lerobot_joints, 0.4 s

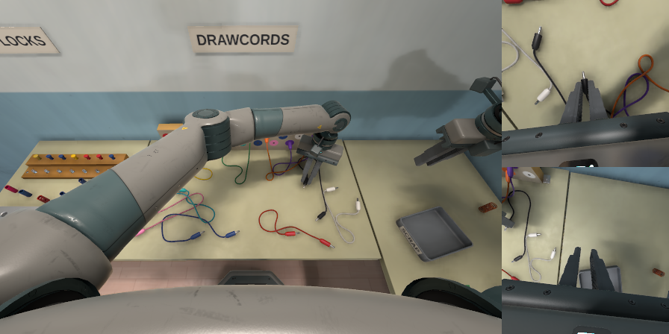R joints 111 89 -111 128 -98 80 -140, 452 -485 206, 21 0 -98, 0 -100 0, 20. L joints 68 -15 -89 63 -102 93 55, 500 -206 24, -19 9 -98, 40 92 0, 12. Torso joints 796. Base. Head 0 56. Camera 126 -5 663, 56 0 -83, 0 -100 0
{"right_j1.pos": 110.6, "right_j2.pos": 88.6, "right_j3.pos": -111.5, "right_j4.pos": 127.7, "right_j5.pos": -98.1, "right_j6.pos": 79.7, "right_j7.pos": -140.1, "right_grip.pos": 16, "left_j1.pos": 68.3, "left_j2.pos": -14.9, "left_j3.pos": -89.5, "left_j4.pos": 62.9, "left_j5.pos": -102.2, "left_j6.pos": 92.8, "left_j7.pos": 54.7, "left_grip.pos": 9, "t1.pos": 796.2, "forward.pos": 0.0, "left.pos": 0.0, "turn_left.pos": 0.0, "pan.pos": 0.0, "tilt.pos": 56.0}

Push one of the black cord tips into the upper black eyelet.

{"right_j1.pos": 110.6, "right_j2.pos": 88.6, "right_j3.pos": -111.5, "right_j4.pos": 127.8, "right_j5.pos": -98.1, "right_j6.pos": 79.8, "right_j7.pos": -140.0, "right_grip.pos": 16, "left_j1.pos": 75.2, "left_j2.pos": -9.9, "left_j3.pos": -90.4, "left_j4.pos": 74.1, "left_j5.pos": -98.8, "left_j6.pos": 98.6, "left_j7.pos": 30.0, "left_grip.pos": 0, "t1.pos": 796.2, "forward.pos": -0.1, "left.pos": 0.0, "turn_left.pos": 0.0, "pan.pos": 0.0, "tilt.pos": 56.0}
